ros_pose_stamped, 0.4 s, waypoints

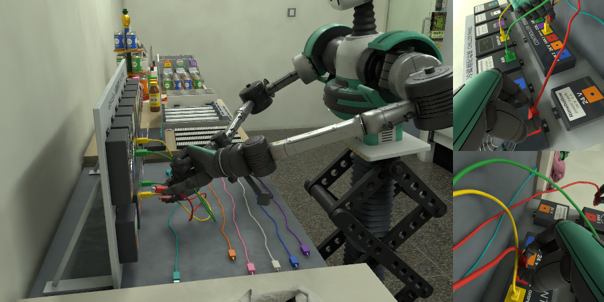R 608 70 835, 87 -4 -50, 4 100 0, 2, tips 15 35 124, 18 60 126, 6 45 62, -10 43 56, -22 42 51. L 615 311 967, 91 4 -41, -6 100 -2, 4, tips 17 -33 124, 16 -59 126, 7 -45 63, -10 -43 56, -22 -42 51. Base. Camera 626 1168 1336, -15 -93 -32, -99 16 -1
right_pose: {position: {x: 0.6077, y: 0.0703, z: 0.8348}, orientation: {x: 0.020, y: 0.866, z: -0.010, w: 0.500}}
right_gripper: {position: 0.0024}
right_thumb: {thumb_x: 0.0154, thumb_y: 0.0352, thumb_z: 0.1243}
right_index: {index_x: 0.0179, index_y: 0.0600, index_z: 0.1261}
right_middle: {middle_x: 0.0063, middle_y: 0.0451, middle_z: 0.0621}
right_ring: {ring_x: -0.0105, ring_y: 0.0425, ring_z: 0.0560}
right_little: {little_x: -0.0219, little_y: 0.0418, little_z: 0.0511}
left_pose: {position: {x: 0.6151, y: 0.3113, z: 0.9665}, orientation: {x: -0.029, y: 0.840, z: 0.007, w: 0.542}}
left_gripper: {position: 0.0042}
left_thumb: {thumb_x: 0.0168, thumb_y: -0.0329, thumb_z: 0.1241}
left_index: {index_x: 0.0155, index_y: -0.0591, index_z: 0.1261}
left_middle: {middle_x: 0.0068, middle_y: -0.0451, middle_z: 0.0629}
left_ring: {ring_x: -0.0101, ring_y: -0.0432, ring_z: 0.0556}
left_little: {little_x: -0.0218, little_y: -0.0416, little_z: 0.0511}
base: {forward: 0.0000, left: 0.0000, turn_left: 0.000}

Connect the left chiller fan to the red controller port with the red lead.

right_pose: {position: {x: 0.6378, y: 0.0741, z: 0.8254}, orientation: {x: 0.002, y: 0.866, z: 0.006, w: 0.500}}
right_gripper: {position: 0.0000}
right_thumb: {thumb_x: 0.0190, thumb_y: 0.0539, thumb_z: 0.1174}
right_index: {index_x: 0.0195, index_y: 0.0396, index_z: 0.1181}
right_middle: {middle_x: 0.0062, middle_y: 0.0452, middle_z: 0.0621}
right_ring: {ring_x: -0.0102, ring_y: 0.0425, ring_z: 0.0561}
right_little: {little_x: -0.0213, little_y: 0.0414, little_z: 0.0514}
left_pose: {position: {x: 0.6415, y: 0.3108, z: 0.9674}, orientation: {x: -0.001, y: 0.837, z: -0.005, w: 0.547}}
left_gripper: {position: 0.0006}
left_thumb: {thumb_x: 0.0171, thumb_y: -0.0428, thumb_z: 0.1214}
left_index: {index_x: 0.0176, index_y: -0.0483, index_z: 0.1229}
left_middle: {middle_x: 0.0068, middle_y: -0.0452, middle_z: 0.0630}
left_ring: {ring_x: -0.0103, ring_y: -0.0432, ring_z: 0.0556}
left_little: {little_x: -0.0214, little_y: -0.0415, little_z: 0.0512}
base: {forward: 0.0002, left: 0.0000, turn_left: 0.000}
